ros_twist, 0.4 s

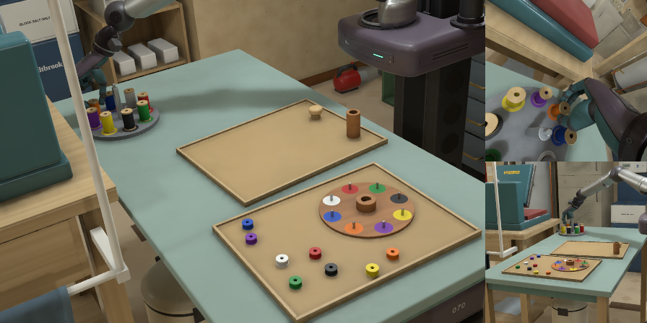R 726 -371 840, 0 0 -100, 97 -25 0, 23, tips 15 26 125, 24 64 125, 6 64 125, -10 43 56, -22 42 51. Base. Camera 1058 1156 1501, -38 -77 -51, -87 49 -10

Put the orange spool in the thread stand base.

twist: {linear: {x: -0.014, y: 0.014, z: 0.091}, angular: {x: 0.00, y: 0.01, z: 0.16}}
gripper: {position: 0.035}
thumb: {thumb_x: -0.001, thumb_y: -0.021, thumb_z: 0.001}
index: {index_x: 0.000, index_y: 0.020, index_z: 0.000}
middle: {middle_x: 0.000, middle_y: 0.021, middle_z: 0.001}
ring: {ring_x: 0.000, ring_y: -0.003, ring_z: 0.004}
little: {little_x: -0.001, little_y: -0.002, little_z: 0.004}
cmd_vel: {linear: {x: 0.000, y: 0.000}, angular: {z: 0.000}}
